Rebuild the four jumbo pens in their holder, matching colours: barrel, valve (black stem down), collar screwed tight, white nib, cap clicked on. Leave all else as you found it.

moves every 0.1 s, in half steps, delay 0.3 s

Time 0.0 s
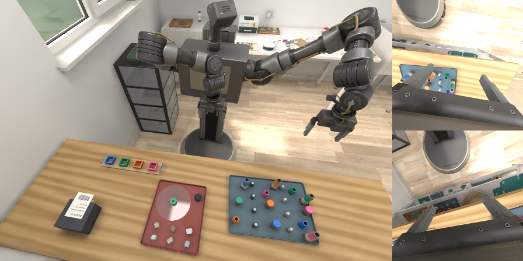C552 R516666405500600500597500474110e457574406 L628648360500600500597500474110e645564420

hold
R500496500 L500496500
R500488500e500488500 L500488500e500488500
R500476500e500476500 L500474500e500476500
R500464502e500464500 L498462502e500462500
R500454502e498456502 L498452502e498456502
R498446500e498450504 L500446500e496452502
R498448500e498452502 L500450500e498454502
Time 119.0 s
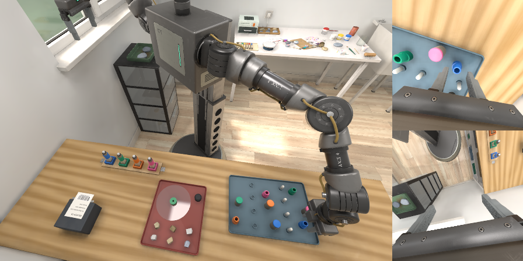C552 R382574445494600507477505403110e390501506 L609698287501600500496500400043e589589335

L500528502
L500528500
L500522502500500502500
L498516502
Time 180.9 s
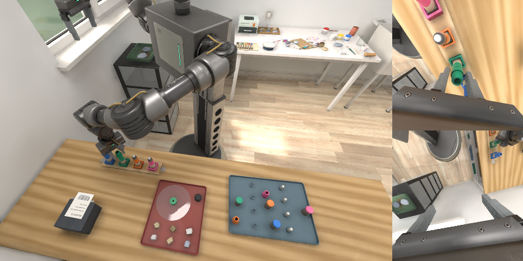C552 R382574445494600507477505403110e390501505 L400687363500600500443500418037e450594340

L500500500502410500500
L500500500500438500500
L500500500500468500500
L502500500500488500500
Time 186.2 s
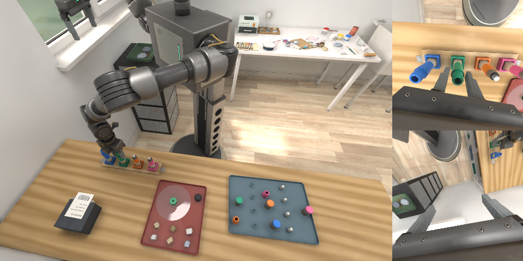C552 R382574445494600506477505403110e390501505 L400687363500600500599500484037e444577346

L500500500500380500500
L500498500500380500500
L500500500500380500500
L500500500500380500500
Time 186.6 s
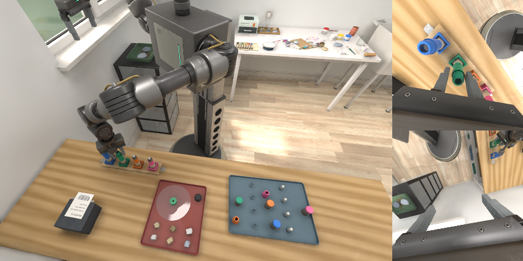C552 R382574445494600506477505403110e390501505 L400687363500600500578500562037e447584342

L500500500500380500500
L502500500500380500500
L500500500498380500500
L500500500498380500500e500516502
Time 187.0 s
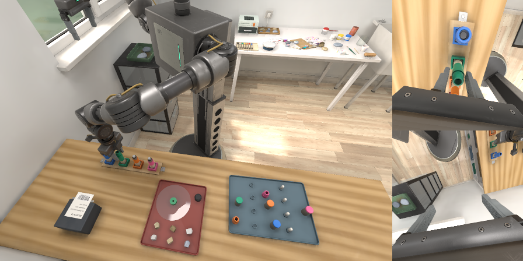C552 R382574445494600506477505403110e390501505 L400687363500600501507499600037e449590340

L500500500500380500500e498506502
L500500502500380500500e502502500
L500500502500380500500e502504500
L500500500500380500500e500498500
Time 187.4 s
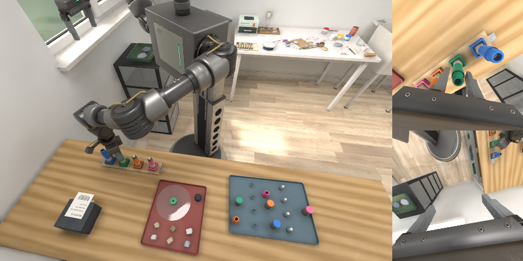C552 R382574445494600507477505403110e390501505 L400687363500600500431500573037e450594340

L500500500500380500500e500500500
L500500500500380500500e500498500
L500500500500378500500e498498502
L502500500500380500500e500498500
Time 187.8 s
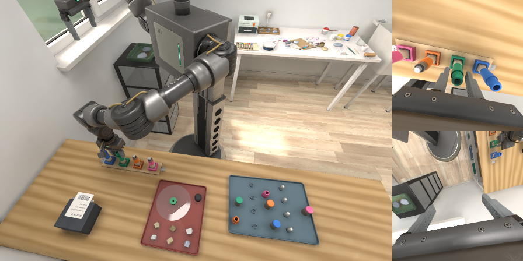C552 R382574445494600507477505403110e390501505 L400687363500600500400500499037e450594340

L500500502500380500500e502502500
L500500500500380500500e500504500
L500500500500380500500e500498500
L500498500500380500500e500502500
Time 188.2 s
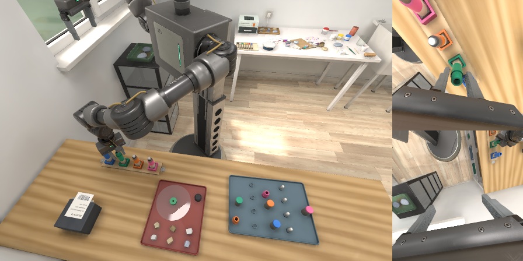C552 R382574445494600507477505403110e389501505 L400687363500600500434500425037e450594340

L500498500500394500500e500500500
L502500500500420500500e500500500
L502500500500452500500
L500500500
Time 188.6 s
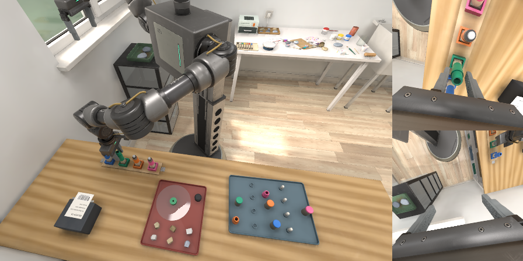C552 R382574445494600506477505403110e390501505 L400687363500600500510500400037e450595340

hold
L500500500500500500500
L500500500500500500463
hold
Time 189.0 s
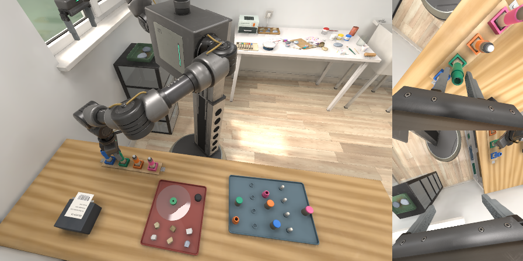C552 R382574445494600507477505403110e389501505 L400687363500600500538500408037e450595340

hold
hold
hold
hold
L500500500500524500500
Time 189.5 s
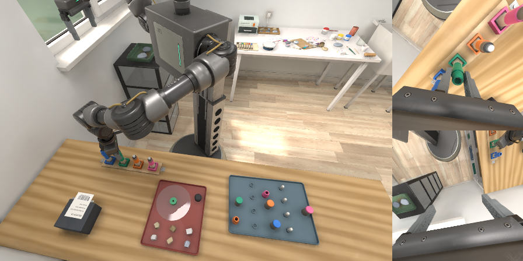C552 R382574445494600507477505403110e389501505 L400687363500600500538500408028e450595340

L500500500500564500500e496480502
L500500500500598500500
L502500500500612500500
L502500500500612500500e489470507
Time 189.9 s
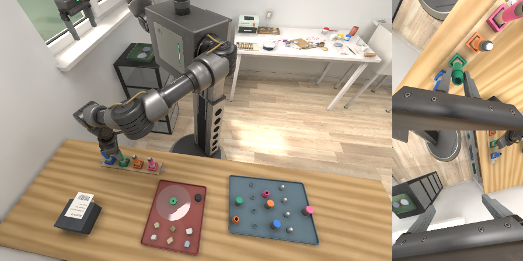C552 R382574445494600506477505403110e390501505 L400687363500600500521500402027e450593340

L500500500500612500500
L500500500500614500500
L500500500500612500500
L500500498498612500500e486468515
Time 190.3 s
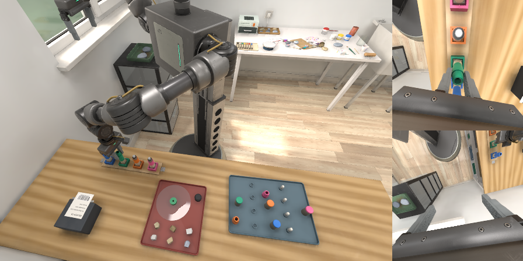C552 R382574445494600507477505403110e390501505 L400687363500600500447500415027e448588341

L500500498498612500500
L500500498500614500500
L500500498500614500500e493484505
L500500500500612500500e498498502
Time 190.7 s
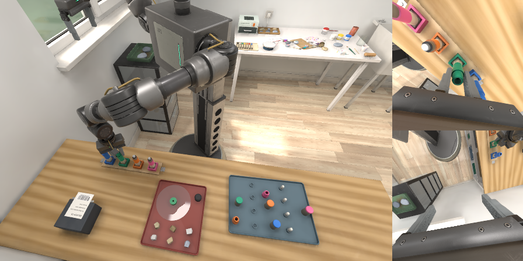C552 R382574445494600507477505403110e389501505 L400687363500600500403500477027e446582343

L500500500500612502500
L500500498500612502500e502500498
Re504502500 L500500498500612502500e502504496
L500500500498612500500e498502500
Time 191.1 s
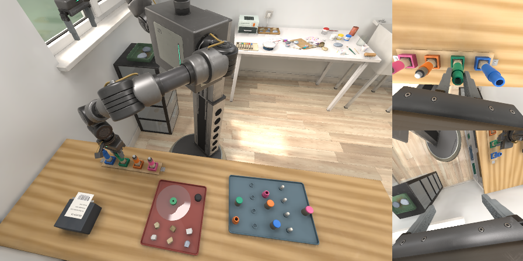C552 R382574445494600507477505403110e390501505 L400687363500600500415500552027e445580344

L500500498498614500500e498500502
L500502500500614500500e498500500
L500500498500614500500e500500496
L500500498500612500500e500502498
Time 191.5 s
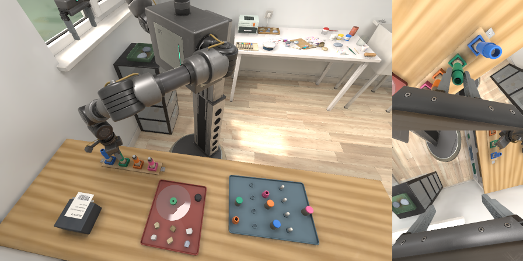C552 R382574445494600507477505403110e390501505 L400687363500600500476500597027e445580345

L500500498500612500500e500502500
L500502500500612500500e498498502
L500500500500614502500e500496500
Re498500500 L500500500500614502500e500500500
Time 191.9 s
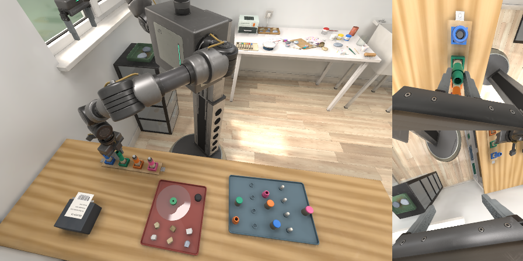C552 R382574445494600506477505403110e390501505 L400687363500600500551500586027e445580344

L498500500500614500500e498500502
L498500500500614500500
L500500500500616500500
L500500500500592500500
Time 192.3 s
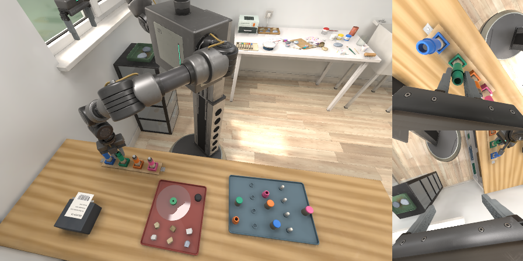C552 R382574445494600507477505403110e389501505 L400687363500600500596500527028e445580344

L500500500500550500500
hold
hold
L500500500500502500516
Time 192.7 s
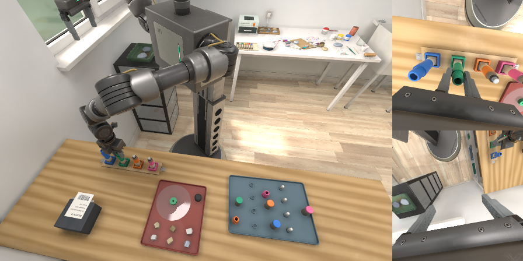C552 R382574445494600507477505403110e389501505 L400688363500600500595500468028e444577347

hold
hold
hold
hold
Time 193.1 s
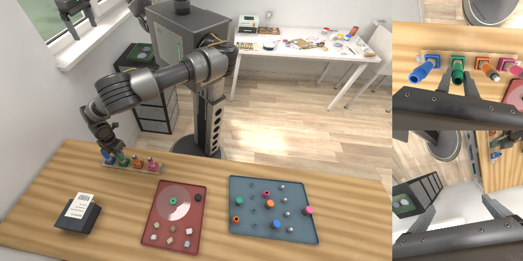C552 R382574445494600507477505403110e389501505 L400688363500600500594500467034e444576347

hold
L500478500
L500456500
L502436498
L513434495500496500500
L534448484500486500500
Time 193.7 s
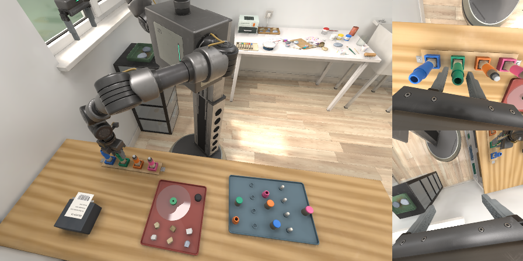C552 R382574445494600507477505403110e389501505 L400685363500600500594500466043e444573346

L562472471500474500500
L581494459500464500500
L587506457502460500500e573514426
L589510456500458498500e577524426
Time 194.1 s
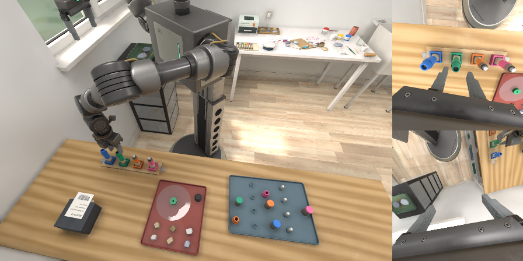C552 R382574446494600506477505403110e389501505 L404674361500600500596500472043e451565340

L589512458500460498500e576518436
L587510459500460500500e579522440
L587510459500460500500e589528440
L587510457500460500500
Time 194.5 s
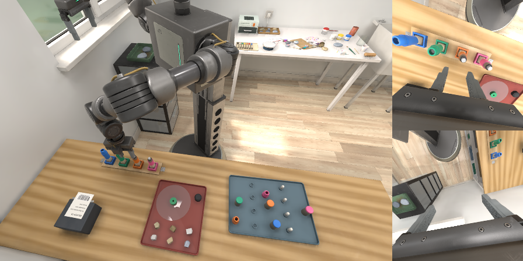C552 R382574445494600507477505403110e390501505 L421675352500600500600500499043e465568326

L589510456500460498500
L589510456500460498500e597526457
L589510458500460500500e603530461
L587512457500460500500
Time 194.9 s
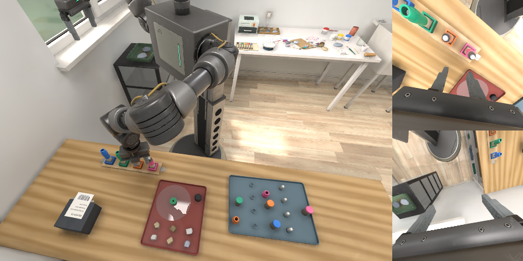C552 R382574445494600506477505403110e390501506 L438677343499600500596501527043e482572315

L587510457500460500500
L587510457500458498500
L587510459500460500500
L589510458500460500500e607524494
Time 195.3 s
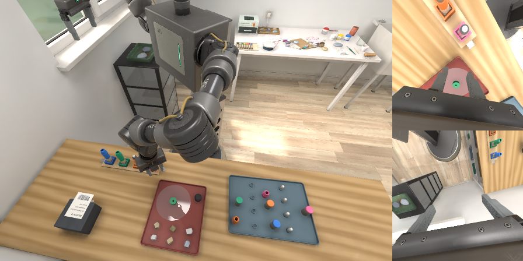C552 R382574445494600506477505403110e389501505 L456679334500600500585500552043e503577308

L589510458500460500500e613526499
L589510456500458500500e606518506
L587510457500460500500
L587510457500460498500
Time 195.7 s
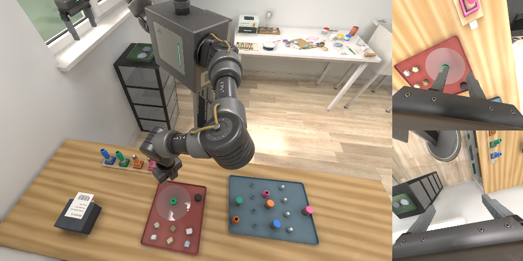C552 R382574445494600506477505403110e389501505 L473681326500600500567500574043e525580306

L587510457500460498500
L587510457498460500500
L587510457498460500500
L587510457500460500500
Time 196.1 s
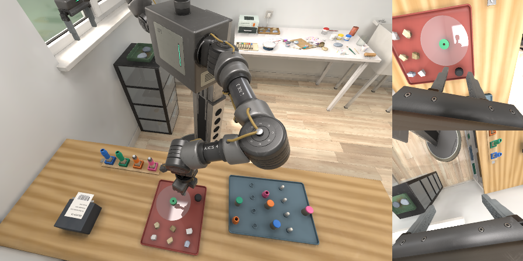C552 R382574445494600507477505403110e389501505 L491683317500600501544499590043e544582309

L587510457500460500500
L587510457500460500500
L587510457500460500500
L587510457500460500500
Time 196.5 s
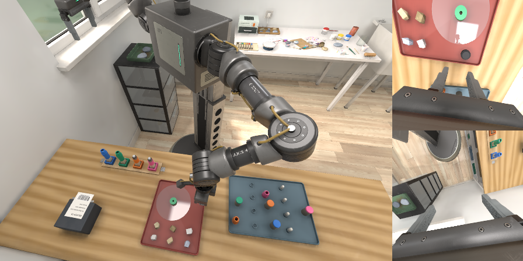C552 R382574445494600506477505403110e389501505 L508685308500600500517500598043e562584315

L585510459498460498500
L581514463498466498500
L570520466500476500500
L547524477500488500500
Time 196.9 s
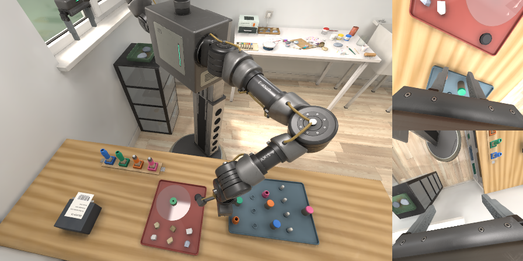C552 R382574445494600506477505403110e389501505 L526687299499600501490499599043e573585321

L524526487
L506520497
L500512498500492500500
L500504502500458500500
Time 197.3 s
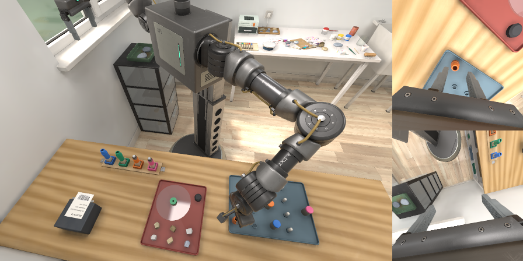C552 R382574445494600506477505403110e389501505 L538691293500600500475500597043e576586323

L500500502500422500500
L500500500498400500500
L500500500500396500500
L500500500500394500500
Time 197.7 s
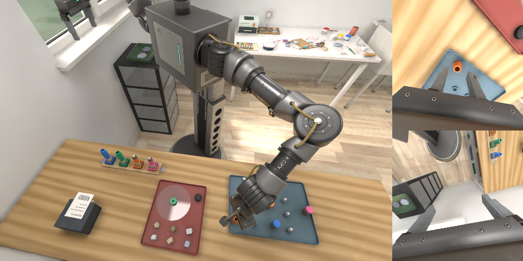C552 R382574445494600507477505403110e389501505 L538694293500600500458500591043e575586323

L500498500500394500500
L500500500500394500500
L500500502500394500500
L500500500500394500500
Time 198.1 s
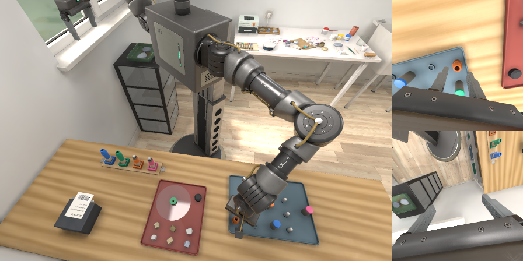C552 R382574445494600507477505403110e389501505 L538694292500600500409500541043e576586323

L500498500500394500500
L500500500500394500500
L498500500500394500500
L500500500500396500500
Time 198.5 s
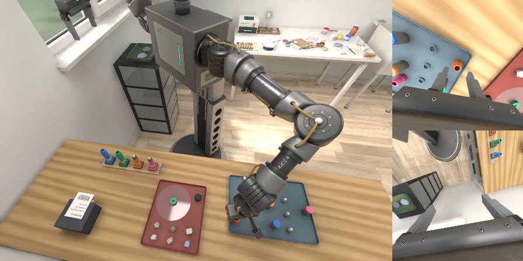C552 R382574445494600507477505403110e389501505 L538694293500600500405500469043e576586323

L500498500502398500500
L500500502502418500500
L500500502500444500500
L500500500500472500500
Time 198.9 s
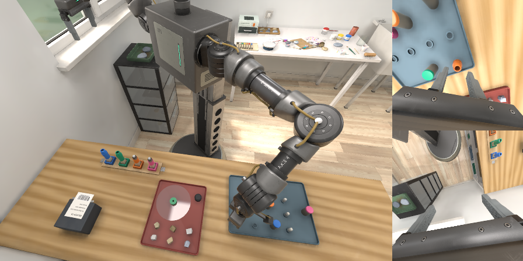C552 R382574445494600507477505403110e389501505 L538694292500600500449499414043e576586323

L500498500500490500500
hold
hold
L500500500
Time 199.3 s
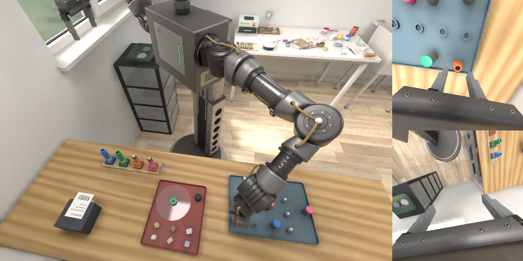C552 R382574445494600507477505403110e389501505 L538694293500600500482500402043e576586323

L500508500
L500522500
L502538500
L502550498
L500550500
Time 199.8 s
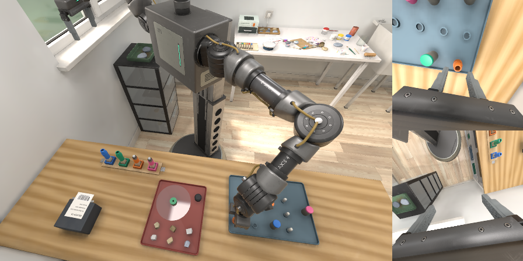C552 R382574445494600507477505403110e389501505 L538694293500600500482500402043e575586322

L500540500
L500528500
L500516500
hold
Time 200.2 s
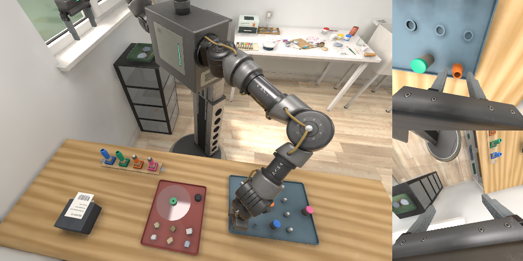C552 R382574445494600507477505403110e389501505 L538704292500600500481500402043e570589320

hold
L500500500
L500500500500500500460
L500500500500500500460
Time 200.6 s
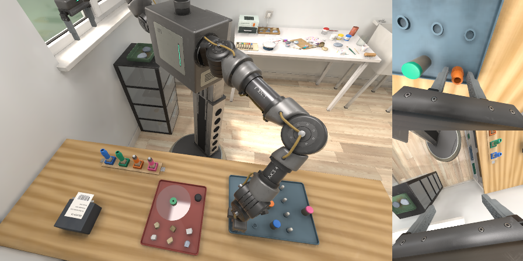C552 R382574445494600507477505403110e389501505 L538707292500600500481500402043e569590319

L500500500500500500460
L500500500500500500469
hold
hold
hold
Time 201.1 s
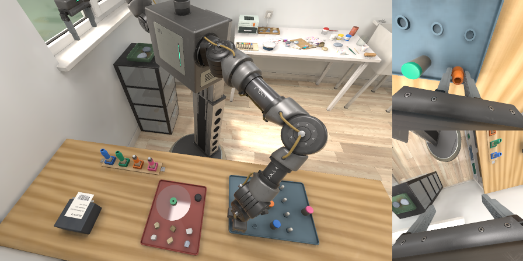C552 R382574445494600507477505403110e389501505 L538707292500600500481500402027e569590319

hold
L500478502
L500454502
L500426500
L498416502
L479424512500498500500
L453444527500494498500
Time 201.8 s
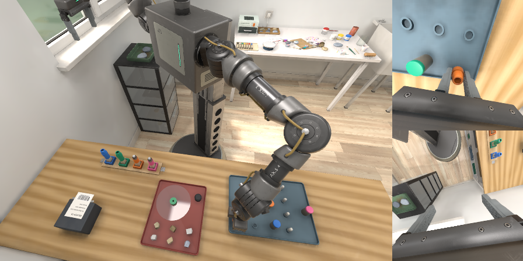C552 R382574445494600507477505403110e389501505 L538701292500600500481500402027e573588322

L423464542500490498500
L404478550502490498500
L393486556502488500500
L393488558500488500500
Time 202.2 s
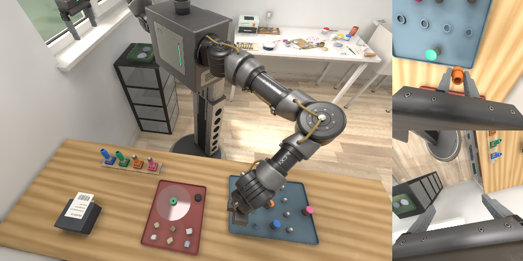C552 R382574445494600507477505403110e389501505 L533687296500600499484499401027e575585323

L397488559500488500500e428504460
L395488559500488500500e412504458
L395488557502488500500e404506461
L393490558502488500500e395510464
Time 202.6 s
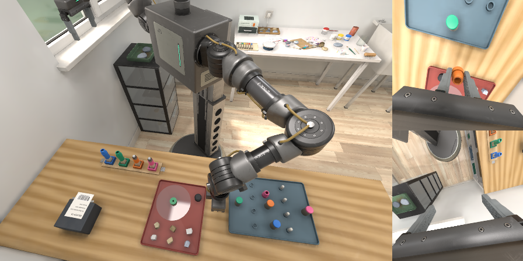C552 R382574445494600507477505403110e389501505 L512684307500600499492499400027e563587315

L393488558502488502500e391506470
L395488557500488500500e382506475
L395486559500486500500e375496480
L395488561500486500500e367484487
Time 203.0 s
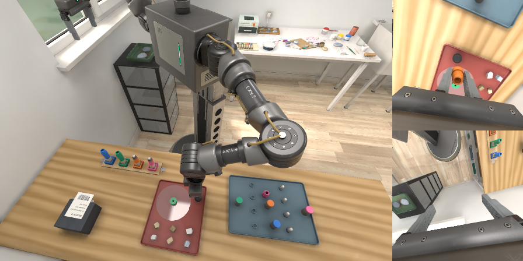C552 R382574445494600507477505403110e389501505 L491682319500600500500500400027e542588309

L395488559500488500500e364476497
L397488557500488500500e364472507
L397488557500488500500
L395488557500488502500
